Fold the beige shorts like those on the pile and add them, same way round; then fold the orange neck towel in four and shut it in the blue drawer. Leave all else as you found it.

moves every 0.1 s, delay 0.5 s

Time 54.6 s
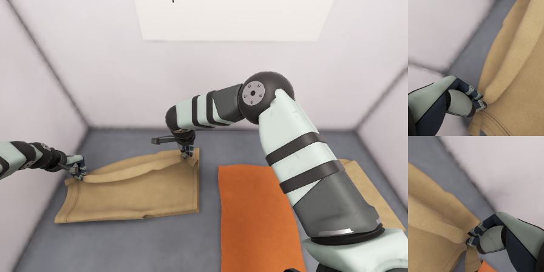C549 R482651361500596472501528596000t512532604i518542606m504543605r490539603e528554319 L391659341500596473499473404000t514468604i518457606m504459604r489462602e402560274 E483549

R501516511497500500500 L502508505497500500500
R501516511497500500500 L501508505497500500500
R501514510 L501506504
R501512508499500500500 L502505504498500500500
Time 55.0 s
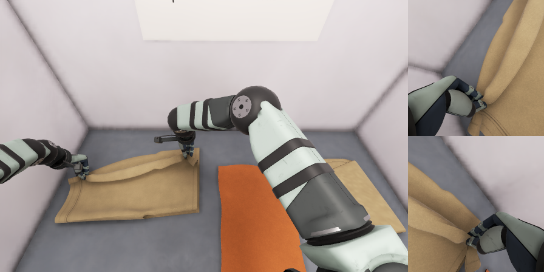C549 R482658366500595469501531595000t512532604i518542606m504543605r490539603e525562320 L391663343499595469499469405000t514468604i518457606m504459604r489462602e405565278 E483549

R502508504499500501500 L502503502
R502505502499500501500 L502502500499500501500
hold
hold
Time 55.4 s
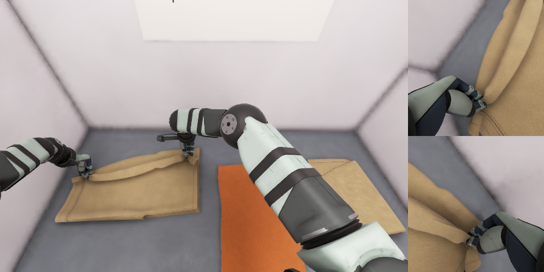C549 R481665371500593464501536593000t512532604i518542606m504543605r490539603e521571319 L391667346500593464499464407000t514468604i518457606m504459604r489462602e409572282 E483549

L501499498
hold
hold
hold
